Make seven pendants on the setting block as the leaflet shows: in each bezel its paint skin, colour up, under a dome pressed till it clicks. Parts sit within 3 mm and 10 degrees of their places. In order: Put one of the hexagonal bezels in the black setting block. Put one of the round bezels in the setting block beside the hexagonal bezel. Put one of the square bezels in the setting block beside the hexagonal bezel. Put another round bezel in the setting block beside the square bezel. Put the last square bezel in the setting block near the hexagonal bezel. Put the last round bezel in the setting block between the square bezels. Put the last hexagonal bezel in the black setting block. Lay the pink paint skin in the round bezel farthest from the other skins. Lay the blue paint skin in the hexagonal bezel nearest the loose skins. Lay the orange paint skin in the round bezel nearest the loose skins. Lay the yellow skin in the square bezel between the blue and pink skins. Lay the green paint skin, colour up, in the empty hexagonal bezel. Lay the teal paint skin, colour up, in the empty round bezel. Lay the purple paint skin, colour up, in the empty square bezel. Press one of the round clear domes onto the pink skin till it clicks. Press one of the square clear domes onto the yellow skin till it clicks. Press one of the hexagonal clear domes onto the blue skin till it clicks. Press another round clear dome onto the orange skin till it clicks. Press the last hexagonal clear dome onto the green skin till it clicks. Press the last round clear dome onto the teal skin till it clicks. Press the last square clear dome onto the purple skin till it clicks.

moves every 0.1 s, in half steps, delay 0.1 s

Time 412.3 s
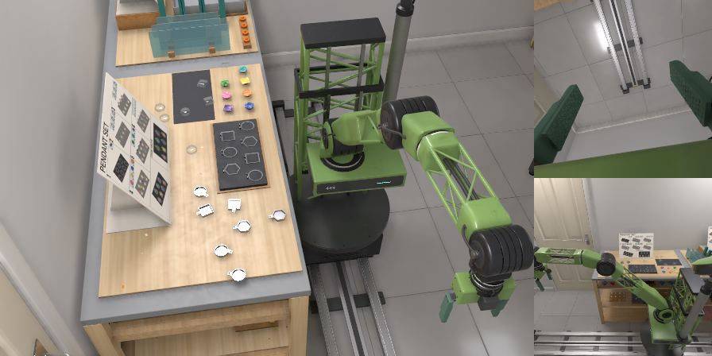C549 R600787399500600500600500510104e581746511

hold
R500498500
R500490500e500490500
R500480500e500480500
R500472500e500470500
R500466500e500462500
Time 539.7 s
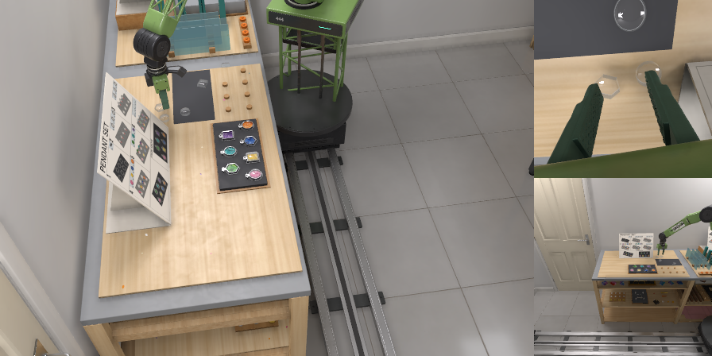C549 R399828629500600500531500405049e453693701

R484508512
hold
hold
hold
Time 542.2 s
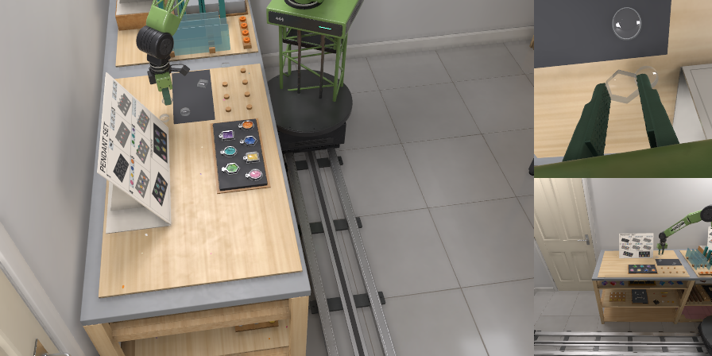C549 R406825626500600500527500404031e458690700

R597500447500506500500
R597500447500506500500
R597500447500506500500
R597500447499506499500
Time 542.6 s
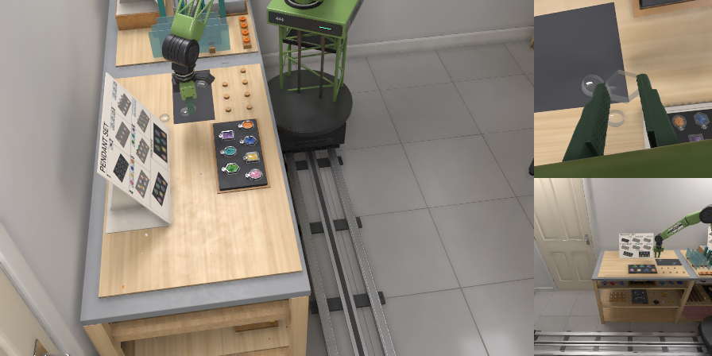C549 R427824613499600500522500403031e471690693

R597500447499506499500
R599500448501506499500
R600502447501506499500
R598506444500506500500
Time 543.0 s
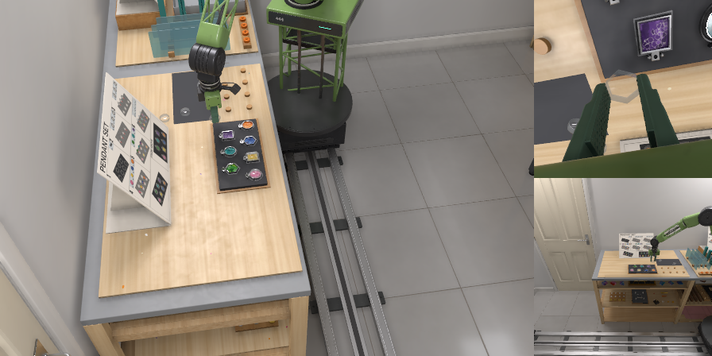C549 R449824601500600501518501402031e484691686

R595510449
R589512452499504499500
R567510464499504499500
R542510478500504500500
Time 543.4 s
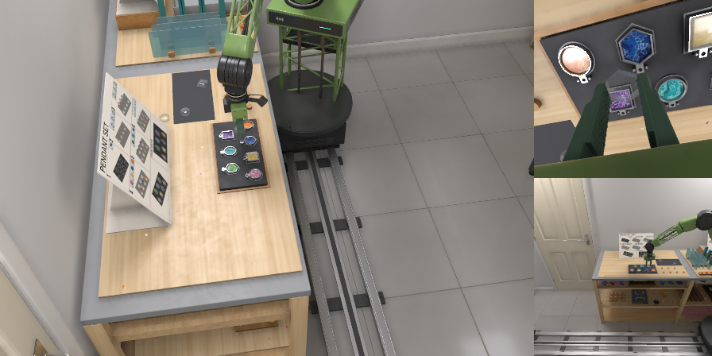C549 R470826588500600501514501401031e495695678

R518506490
R504502496
hold
hold
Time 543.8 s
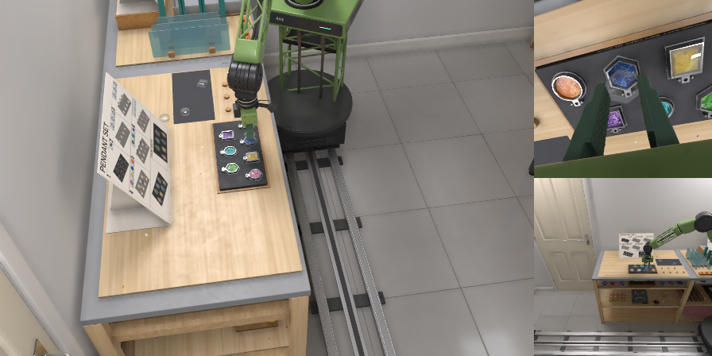C549 R475827585500600501512501401031e499697675

R499514501
R499526501
R500528500
R500518500
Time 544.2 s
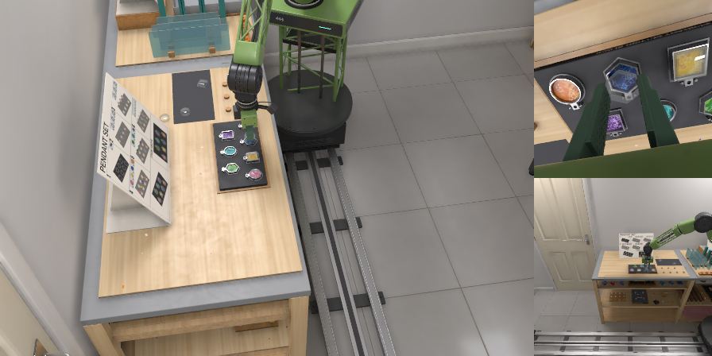C549 R475831585500600501512501401031e498698674

R500512500497502500500
R500510500
R500506500500500500500
hold
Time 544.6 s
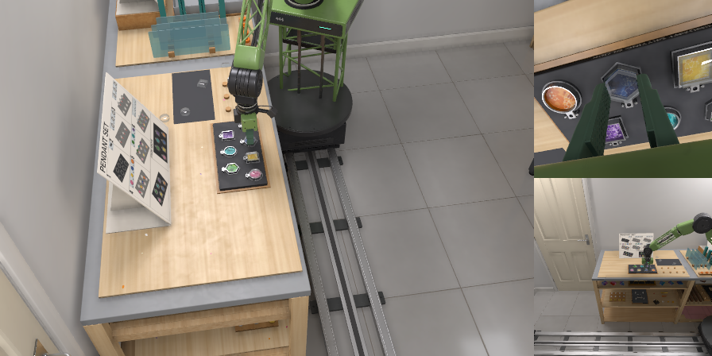C549 R475834585500600499511499401031e498699673

hold
hold
R500512500
R500522500
R500530500
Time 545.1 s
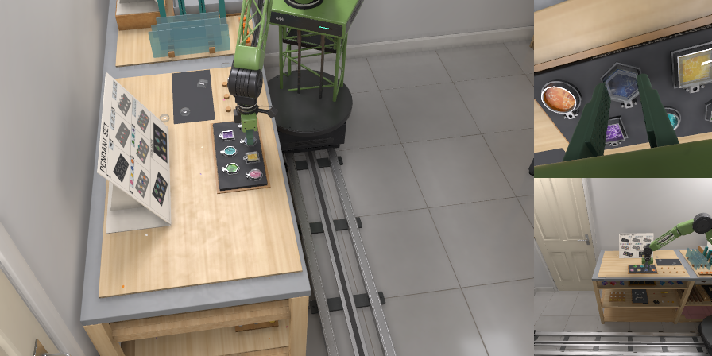C549 R475834585500600499512499401031e498700673

R500536500
hold
hold
R500518500
R500502500503500500510
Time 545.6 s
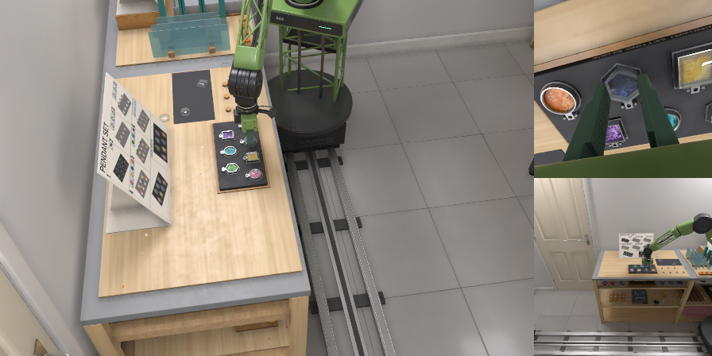C549 R475834585500600499512499401031e498700673

R500500500500500500506
R500500500
R499498501500500500500
hold
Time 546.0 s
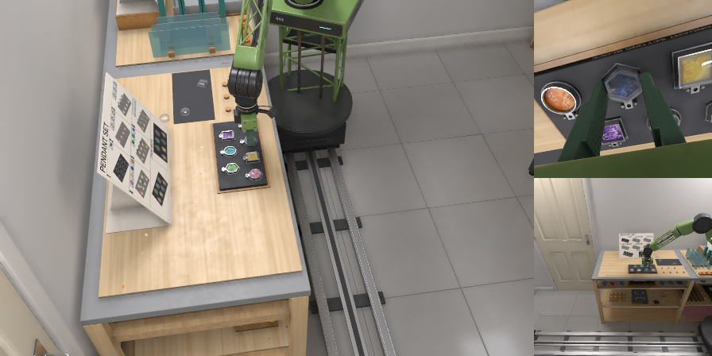C549 R475834585500600500512500401037e498700673

hold
hold
R500486500
R499472501500500500513
R482460513
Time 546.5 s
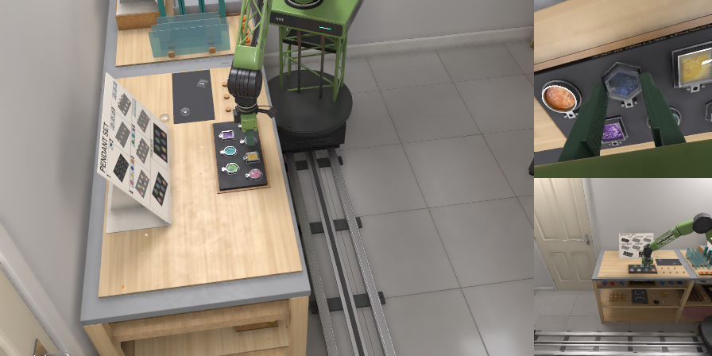C549 R475833585500600500512500401037e498699674

R459460526
R433472545
R416488557
R406494561
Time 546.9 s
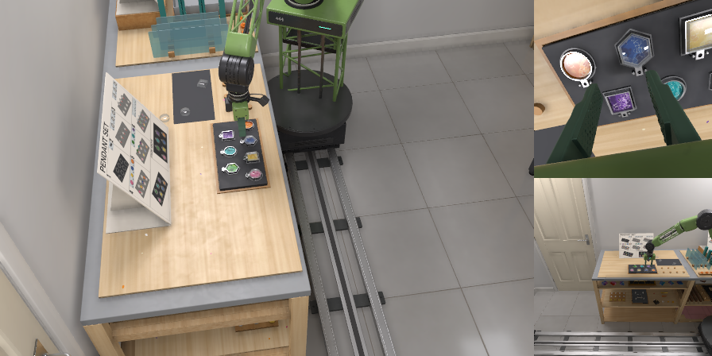C549 R467825591500600500512500401050e494693680

R408498562
R408500562
R406502563
R405504562
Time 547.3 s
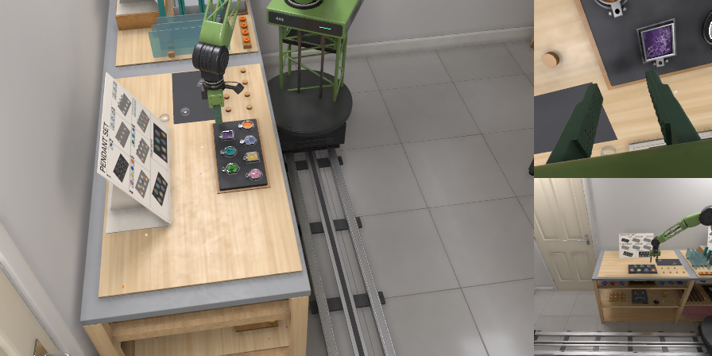C549 R446824606500600500512500401050e482689689

R409510561501498501500
R412518558
R419526554
R440526541500500500500
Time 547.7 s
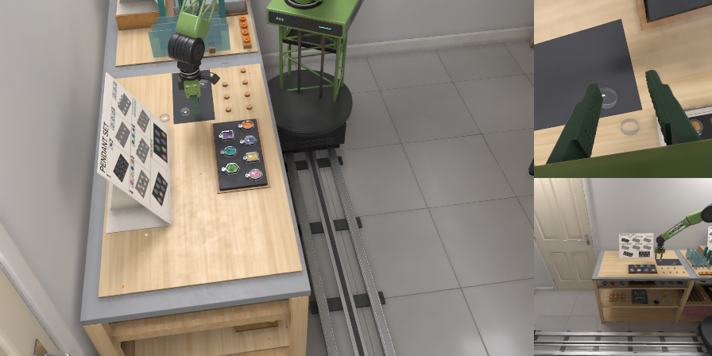C549 R427826620500600500513500401050e470688696

R463518525
R482510510
hold
hold
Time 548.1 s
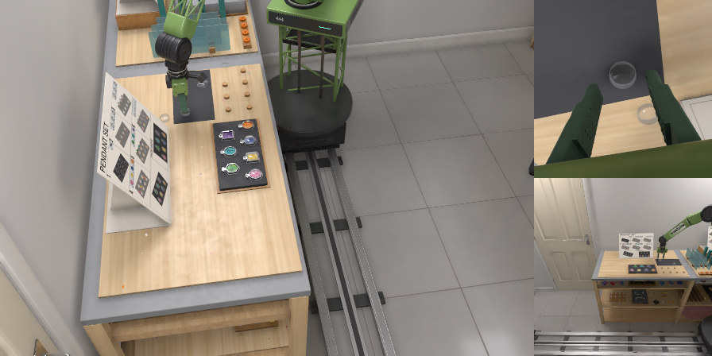C549 R417831627500600500513500401050e463689698

hold
R500518500
R503534500
R501536499
